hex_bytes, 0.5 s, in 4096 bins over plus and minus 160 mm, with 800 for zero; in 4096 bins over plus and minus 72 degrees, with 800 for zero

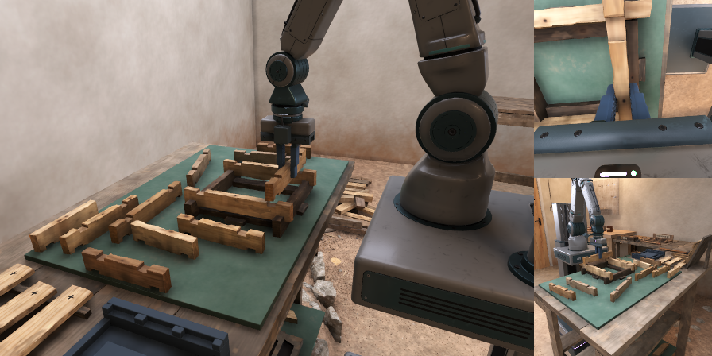R 42 315 765, 1 100 -1, 93 -1 -37, 18. Base. Camera 423, -1 40 92, 100 2 0

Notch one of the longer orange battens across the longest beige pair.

7E97F889B80E804803FFF800800800
